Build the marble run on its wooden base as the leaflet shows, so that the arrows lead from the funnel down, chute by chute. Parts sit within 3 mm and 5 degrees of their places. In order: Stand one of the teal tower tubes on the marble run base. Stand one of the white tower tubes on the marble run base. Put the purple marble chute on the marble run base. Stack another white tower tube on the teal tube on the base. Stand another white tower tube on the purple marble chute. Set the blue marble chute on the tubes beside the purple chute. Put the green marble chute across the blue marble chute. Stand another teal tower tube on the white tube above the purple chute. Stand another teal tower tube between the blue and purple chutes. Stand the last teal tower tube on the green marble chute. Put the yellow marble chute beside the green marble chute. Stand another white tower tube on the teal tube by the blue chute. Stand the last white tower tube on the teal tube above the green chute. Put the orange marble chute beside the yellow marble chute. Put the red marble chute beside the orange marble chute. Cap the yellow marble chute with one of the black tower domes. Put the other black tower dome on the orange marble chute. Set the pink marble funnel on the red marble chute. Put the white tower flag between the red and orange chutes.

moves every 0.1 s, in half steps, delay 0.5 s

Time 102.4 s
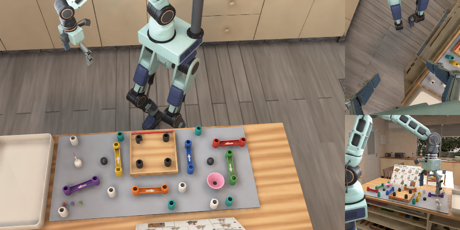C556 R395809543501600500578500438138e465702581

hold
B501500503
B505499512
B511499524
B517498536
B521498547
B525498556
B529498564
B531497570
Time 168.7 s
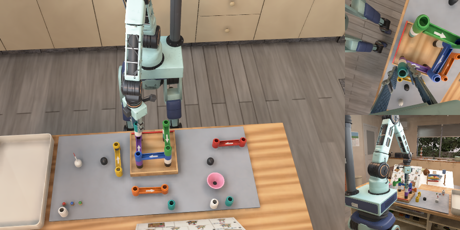C556 R466838467500600500563500423032e472702524

R500472500
R501444498500500500509
R507426488500496500500
R514426469500492500500
R529448441502488501500
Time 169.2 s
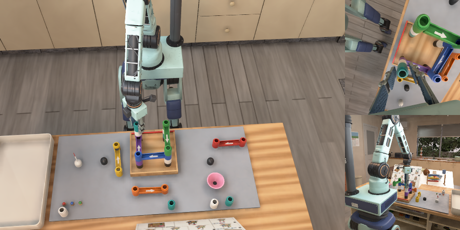C556 R466838467500600500563500423044e472702523

R541476417502484501500
R545500403500482500500
R545510403500482500500
R545516408498482499500
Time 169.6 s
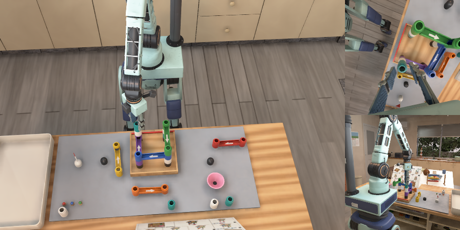C556 R467828466500600500564500423051e473699531

R546522406498480499500
R545528408498478499500
R545532408498480499500
R543534411498480499500
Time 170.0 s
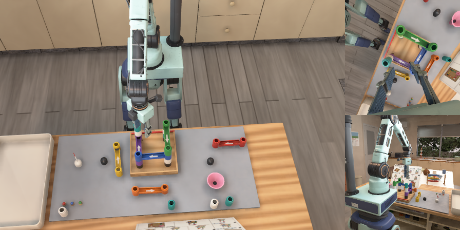C556 R475821450499600500572501431053e475702522

R542538413498480499500
R540544412498480499500
R541550415497480498500
R539556418496480500500
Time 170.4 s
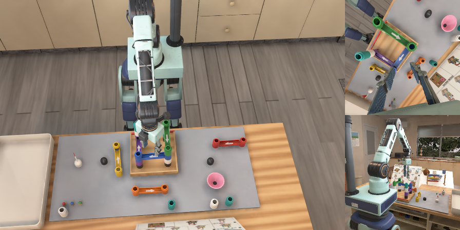C556 R484825430499600501582501442053e477711504

R537560422497480501500
R533564431498484499500
R527566444498486499500
R517560461496488500500
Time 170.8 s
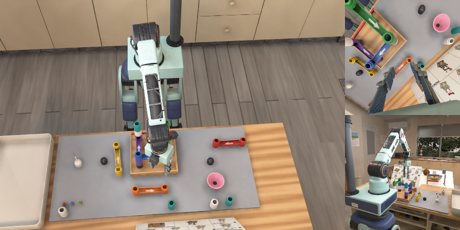C556 R494833411499600502589501455053e480726487

R510550476496492500500
R504540486498496499500
R502530492498498499500
R502518497
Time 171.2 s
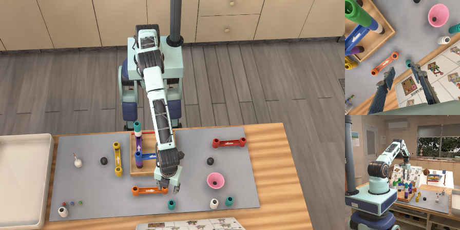C556 R502846394500600502595501468053e485746474

R500506500
hold
hold
hold
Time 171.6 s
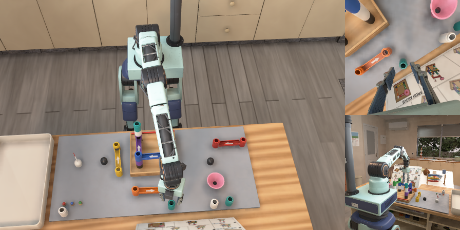C556 R505857388500600501597500474053e487759469

R500524500
R500550500
R500556500
R501542498
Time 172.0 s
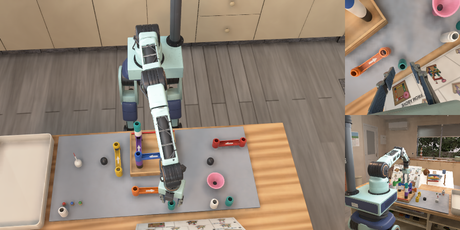C556 R505860388500600500597500475053e487760468

R500524500
hold
hold
hold
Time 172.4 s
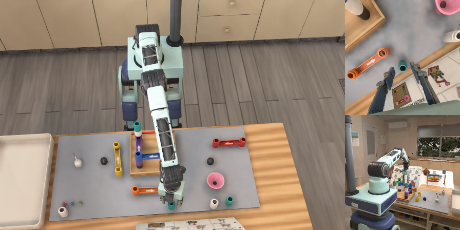C556 R505865388500600500597500474053e487763468

hold
R500500500500500500460
R500500500500498500460
R500500500500498500460
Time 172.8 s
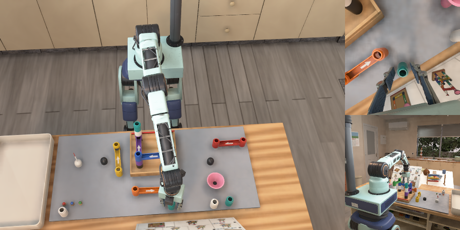C556 R505871388500600500597500475053e487767467

R500500500500500500460
R500500500500500500466
hold
R500494500
R499472502
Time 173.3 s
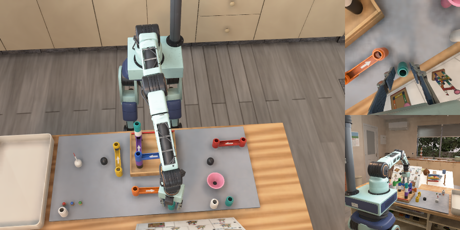C556 R505871388500600500597500475046e487767467

R495444509e489456507
R482426526e479424520
R467420543e471404532
R455420557e467396543
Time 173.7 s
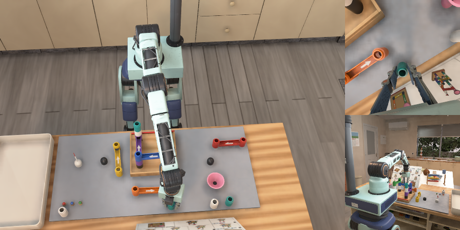C556 R505871388500600500597500475032e487767467

R447426566e464400551
R443434573e465408556
R441438577e465416561
R440444578
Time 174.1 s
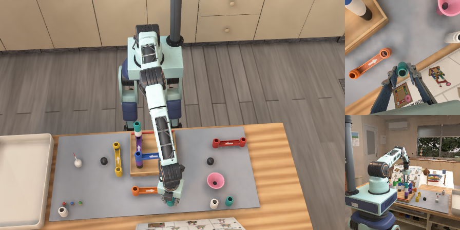C556 R503861390500600500597500475032e485757469

R439450580
R439456580
R440464578
R447476566
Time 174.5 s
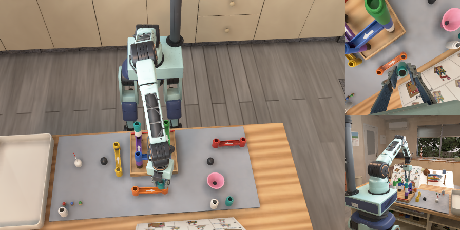C556 R492845404500600499597499475032e477734481

R458488554
R471504536
R480514525
R490512513
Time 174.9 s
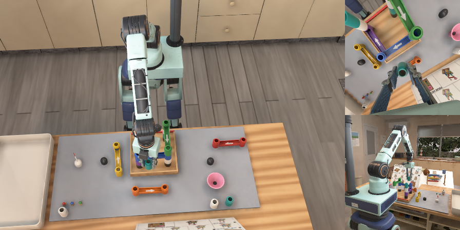C556 R479833421500600499597499475032e470718496

hold
hold
hold
hold
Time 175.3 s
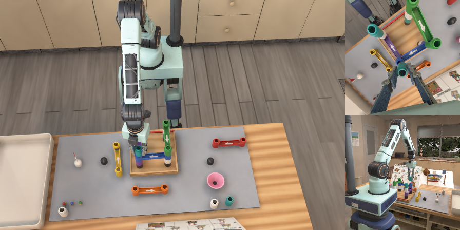C556 R470830433500600500597500475032e467711506

R501510498
R501522498501500503500
R501524498
R501520498
R500514500
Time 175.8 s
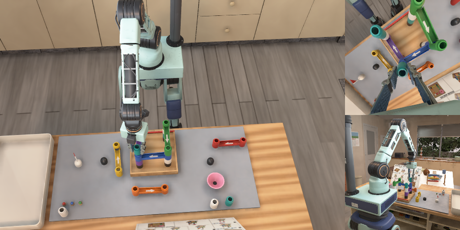C556 R468832434500600500597500475032e467711506

R499510502
R499506502
hold
hold
